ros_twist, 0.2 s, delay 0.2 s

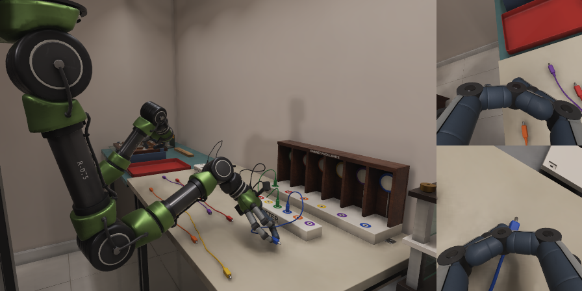R 570 -283 29, 15 -80 -58, -83 -42 37, 0, tips 0 -8 144, 12 -22 97, -12 12 143. L 447 386 176, -9 81 -57, 90 -18 -40, 0, tips 0 11 146, 12 21 97, -12 -24 147. Base. Camera 83 -842 419, 48 86 -19, 87 -49 0

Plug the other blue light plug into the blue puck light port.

right_twist: {linear: {x: 0.086, y: -0.032, z: 0.149}, angular: {x: 0.56, y: -0.56, z: -0.78}}
right_gripper: {position: 0.000}
right_thumb: {thumb_x: 0.000, thumb_y: 0.000, thumb_z: 0.000}
right_index: {index_x: 0.000, index_y: 0.000, index_z: 0.000}
right_middle: {middle_x: 0.000, middle_y: 0.000, middle_z: 0.000}
left_twist: {linear: {x: 0.000, y: 0.000, z: 0.000}, angular: {x: 0.00, y: 0.00, z: 0.00}}
left_gripper: {position: 0.000}
left_thumb: {thumb_x: 0.000, thumb_y: 0.000, thumb_z: 0.000}
left_index: {index_x: 0.000, index_y: 0.000, index_z: 0.000}
left_middle: {middle_x: 0.000, middle_y: 0.000, middle_z: 0.000}
cmd_vel: {linear: {x: 0.000, y: 0.000}, angular: {z: 0.00}}
